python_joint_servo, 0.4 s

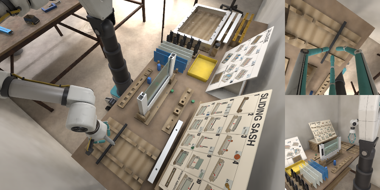R joints 91 91 -128 118 70 -59 -142, 341 -511 907, -1 0 -100, -100 8 1, 28, tips 0 -21 200, 18 10 200, -18 10 199. Torso joints 528. Base. Camera 610 -531 1590, -31 40 -86, 86 51 -7
arm.servo_j([1.593, 1.580, -2.238, 2.065, 1.226, -1.023, -2.478])
arm.gripper.move(0.028)
arm.move_thumb(0.000, -0.021, 0.200)
arm.move_index(0.018, 0.010, 0.200)
arm.move_middle(-0.018, 0.010, 0.199)
torso.move(0.528)
base.move(0.000, 0.000, 0.000)

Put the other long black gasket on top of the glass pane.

arm.servo_j([1.518, 1.518, -2.278, 2.006, 1.180, -0.902, -2.434])
